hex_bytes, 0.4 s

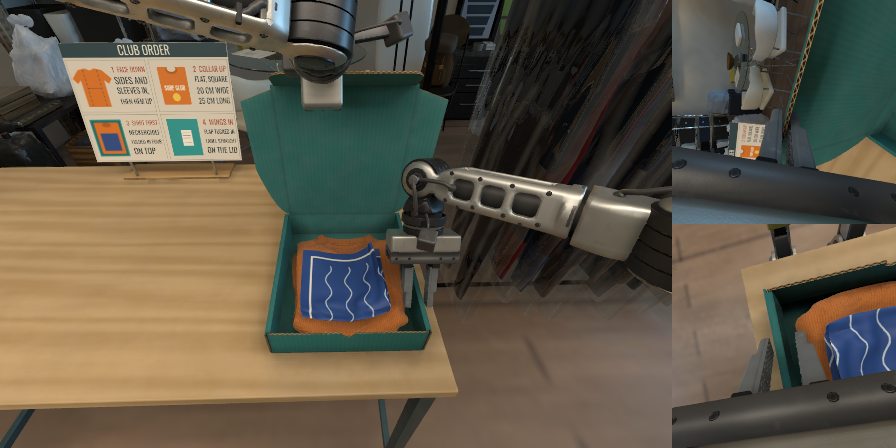R 142 442 297, 0 88 -47, -100 -1 -2, 26. L -19 135 477, -2 46 89, 1 89 -46, 6. Base. Head 0 42. Camera 1306, 0 67 74, 100 0 0

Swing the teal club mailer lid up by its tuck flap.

7E780581F800800800C37800800800800800800EE9800800800800800
